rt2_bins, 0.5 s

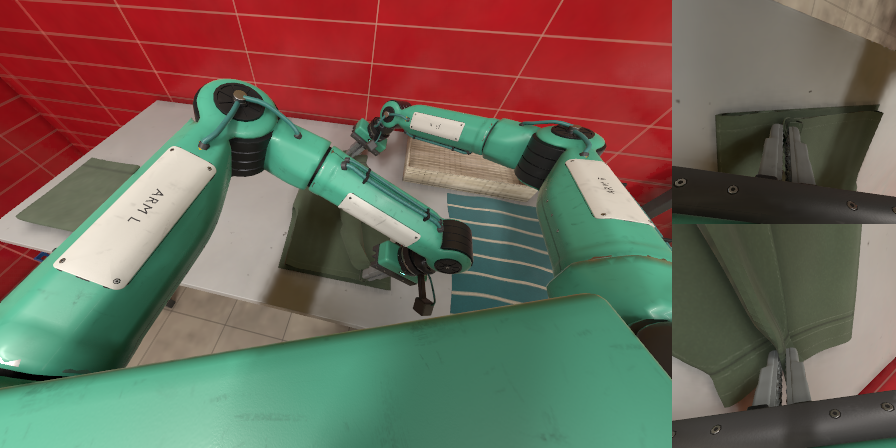R 780 -162 29, 30 53 -79, 25 76 60, 6. L 333 -124 31, 19 51 -84, 29 79 54, 4. Base. Head -9 54. Camera 127 -14 548, 57 -8 -82, -15 -99 0

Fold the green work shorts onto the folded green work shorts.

0 127 123 128 109 136 128 214 126 123 128 110 136 127 212 128 128 128 128 128
